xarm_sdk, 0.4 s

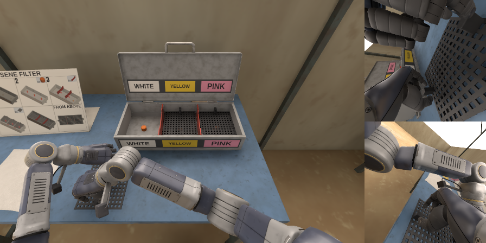R 307 293 60, -5 15 -99, 0 99 15, 16, tips 15 25 125, 15 68 126, 6 44 74, -10 40 66, -21 40 59. L 483 295 29, 56 -5 -83, 2 100 -4, 16, tips 15 -25 124, 15 -69 126, 6 -43 74, -10 -40 66, -21 -39 60. Base. Head 0 45. Camera 114 2 616, 70 0 -71, 0 -100 0
right.set_servo_cartesian([306.7, 292.9, 59.8, 171.1, -2.9, -179.7])
right.set_gripper_position(139)
right.move_thumb(14.8, 25.2, 124.6)
right.move_index(15.0, 68.0, 125.6)
right.move_middle(6.3, 43.7, 74.4)
right.move_ring(-9.7, 40.4, 66.3)
right.move_little(-21.0, 39.5, 59.5)
left.set_servo_cartesian([483.0, 294.7, 28.9, -177.1, 34.0, -179.8])
left.set_gripper_position(138)
left.move_thumb(15.5, -25.3, 124.0)
left.move_index(15.3, -68.5, 125.6)
left.move_middle(6.1, -43.2, 74.1)
left.move_ring(-9.7, -40.0, 66.3)
left.move_little(-21.3, -38.7, 59.9)
base.move(0.0, 0.0, 0.0)
head.move(-0.1, 45.1)

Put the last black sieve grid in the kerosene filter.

right.set_servo_cartesian([307.3, 294.0, 30.7, 170.8, -2.8, -179.8])
right.set_gripper_position(140)
right.move_thumb(14.8, 25.1, 124.6)
right.move_index(14.4, 68.5, 125.6)
right.move_middle(6.2, 43.4, 74.9)
right.move_ring(-9.8, 39.7, 65.8)
right.move_little(-21.3, 39.5, 58.8)
left.set_servo_cartesian([482.8, 294.7, 29.1, -177.1, 34.0, -179.8])
left.set_gripper_position(134)
left.move_thumb(15.6, -24.5, 124.0)
left.move_index(15.2, -68.0, 125.5)
left.move_middle(5.7, -43.6, 73.9)
left.move_ring(-9.7, -40.0, 66.0)
left.move_little(-21.1, -38.6, 60.0)
base.move(0.0, 0.1, 0.0)
